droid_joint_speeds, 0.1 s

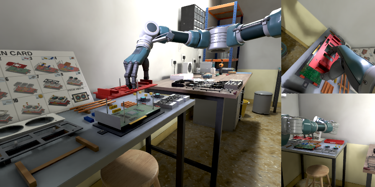R joints 81 25 -79 82 106 -70 -46, 541 55 124, 0 -1 -100, -15 99 -1, 77, tips 15 1 124, 24 93 125, 6 92 125, -10 42 56, -22 42 51. Torso joints 593. Base. Camera 150 474 213, 66 -72 -22, -74 -67 -3

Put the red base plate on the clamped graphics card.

[-0.09, 0.05, -0.01, -0.01, -0.03, 0.03, -0.10, 0.35, 0.000, 0.000, 0.000, 0.000, 0.000, 0.000, 0.000, 0.000, 0.000, 0.000, 0.000, 0.000, 0.000, 0.000, 0.000, 0.000, 0.000, 0.000, 0.00]
